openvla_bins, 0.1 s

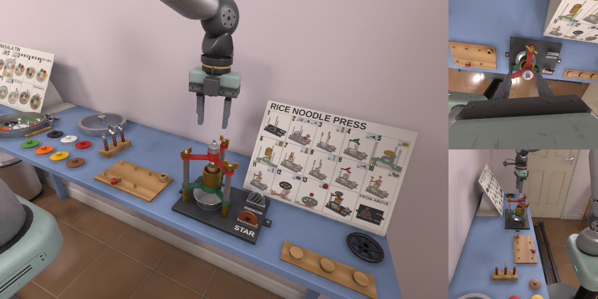R -28 -71 555, -9 85 52, 98 17 -12, 50. Base. Camera 490, 9 -85 -51

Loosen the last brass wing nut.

124 128 125 124 162 148 117 128 128 128
